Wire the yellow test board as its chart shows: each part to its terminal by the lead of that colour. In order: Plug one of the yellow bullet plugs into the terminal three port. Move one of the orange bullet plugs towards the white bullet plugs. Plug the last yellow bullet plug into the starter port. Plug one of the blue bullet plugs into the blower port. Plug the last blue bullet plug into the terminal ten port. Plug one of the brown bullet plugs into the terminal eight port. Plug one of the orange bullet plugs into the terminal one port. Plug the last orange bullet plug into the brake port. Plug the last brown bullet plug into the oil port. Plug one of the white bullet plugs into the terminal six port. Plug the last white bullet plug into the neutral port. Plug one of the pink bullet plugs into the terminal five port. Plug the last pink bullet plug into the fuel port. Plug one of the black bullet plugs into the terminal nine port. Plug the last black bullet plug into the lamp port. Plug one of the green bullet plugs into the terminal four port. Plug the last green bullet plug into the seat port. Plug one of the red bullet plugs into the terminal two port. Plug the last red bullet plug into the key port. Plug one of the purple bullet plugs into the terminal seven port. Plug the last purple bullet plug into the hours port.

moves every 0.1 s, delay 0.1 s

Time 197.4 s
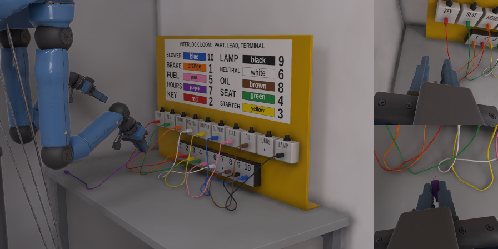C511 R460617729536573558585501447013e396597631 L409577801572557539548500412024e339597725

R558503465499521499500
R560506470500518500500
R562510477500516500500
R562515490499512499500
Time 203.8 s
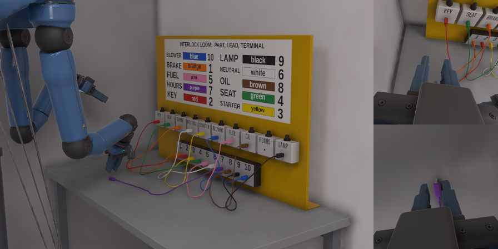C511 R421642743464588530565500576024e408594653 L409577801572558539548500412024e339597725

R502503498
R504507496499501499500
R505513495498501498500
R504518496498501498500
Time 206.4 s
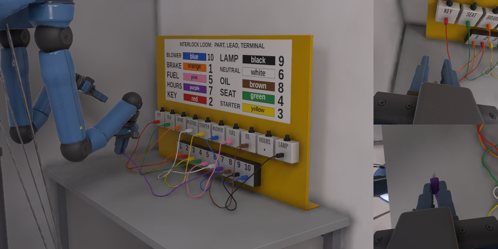C511 R434618728473590534577499563013e408595648 L409577801572557539548500412024e339597725

R551488467500520500500
R553493467500522500500
R553495468500523500500
R553496468500524500500
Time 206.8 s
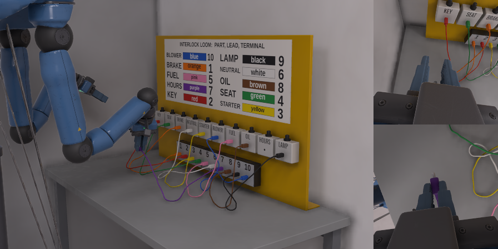C511 R456613714483589542593500537013e410596645 L409577801572558539548500412024e339597725

R553496468500525499500
R553496468500526499500
R553496468500526500500
R553496467500526500500
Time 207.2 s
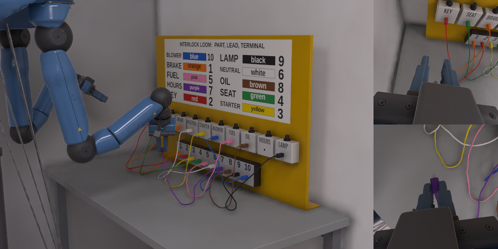C511 R479611700500589546600500500013e414595643 L409577801572557539548500412024e339597725

R554496466500526500500
R554496466500526499500
R554496466499526499500
R553496466500524499500
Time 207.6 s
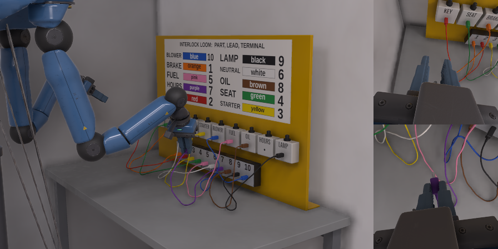C511 R502610686517589543593500462013e422594642 L409577801572557539548500412024e339597725

R553495465500523499500
R554496465500522500500
R555496466500521500500
R556495468500519499500
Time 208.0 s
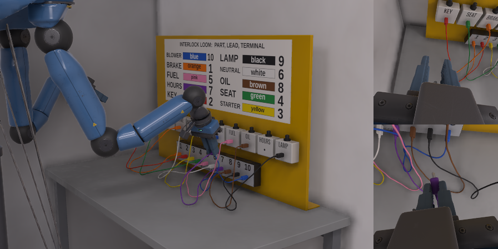C511 R525608671530589535575501434013e434590640 L409577801572557539548500412024e339597725

R557495473500517499500
R555497491499513499500
R551498508499510499500
R537499514499506499500
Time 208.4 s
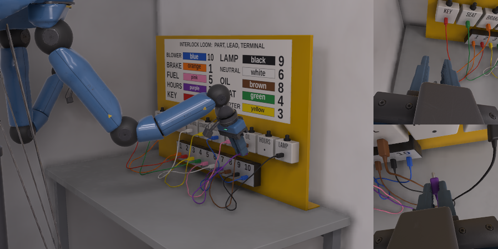C511 R549606664537588528559500419013e450581640 L409577800572557539548500412024e339597725

R523499513
R511499508
hold
hold
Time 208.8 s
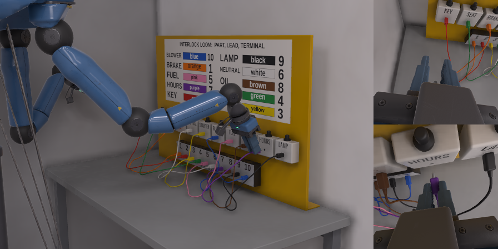C511 R558606668539588526556500417013e459574643 L409577801572558539548500412024e339597725

hold
R505500503
R509501506500501501500
R510500506
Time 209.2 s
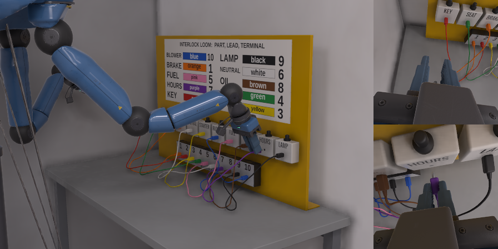C511 R560606669539588526556500417013e459574643 L409577801572557539548500412024e339597725

R510499506
R510500507
R514500509
R516500509
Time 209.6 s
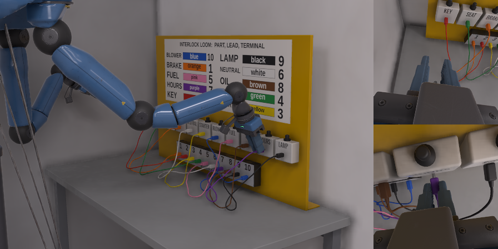C511 R562606671537589525555501417013e463570644 L408576800572557539548500412024e339597725

R516500509
hold
R512501505
R507501502
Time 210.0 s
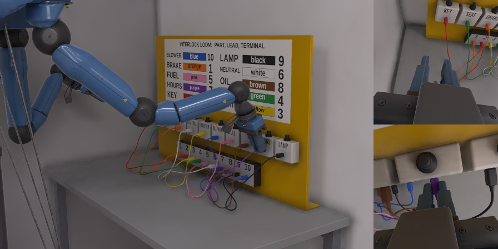C511 R563606672536590525555501417013e465567645 L408576800572557539548500412024e339597725

R502501499
hold
R502500500501500498500
hold
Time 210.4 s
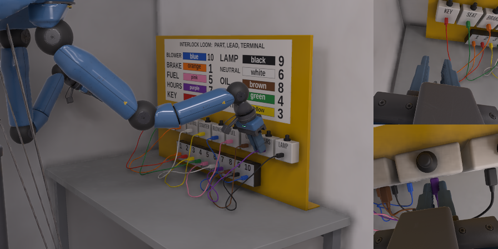C511 R563606672537589525555500417013e464569645 L409577801572557539548500412024e339597725

hold
R502500501501500499511
hold
hold
R502500500500500499500
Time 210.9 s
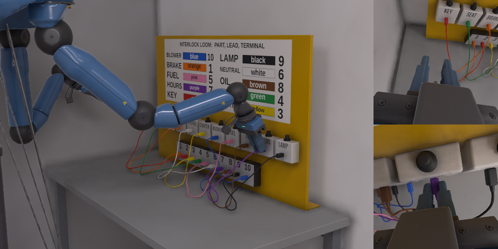C511 R563606672538589526555501417015e464569645 L409577801572557539548500412024e339597725

R499500499
R493495496
R486488491
R476478485
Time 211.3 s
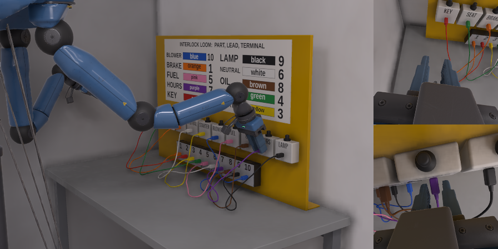C511 R563606671539589526555500417024e463570644 L409577801572558539548500412024e339597725

R465473481
R453484491501499499500
R444499505501498499500
R441509515501498499500
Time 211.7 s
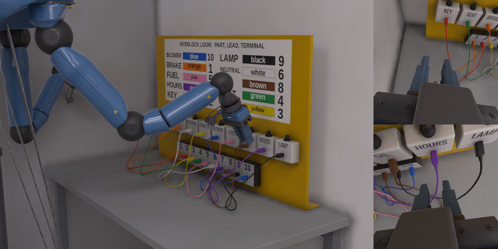C511 R548597665540588526556500417024e453579641 L409577801572558539548500412024e339597725

R442513519501498499500
R442516520501498499500
R443516520502498498500
R443516520502497498500
